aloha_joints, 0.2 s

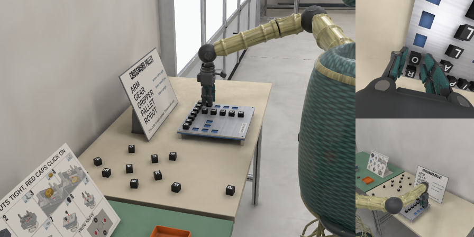R joints 114 58 53 97 -79 -73 -161, 756 -428 73, -1 0 -100, -24 97 0, 42. Torso joints 633. Base. Camera -72 1139 833, 49 -76 -43, -85 -52 -4
[1.991, 1.015, 0.921, 1.695, -1.381, -1.272, -2.807, 0.38, 0.633, 0.000, 0.000, 0.000]

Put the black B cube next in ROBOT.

[2.029, 1.009, 0.923, 1.700, -1.357, -1.303, -2.786, 0.38, 0.633, 0.000, 0.000, 0.000]
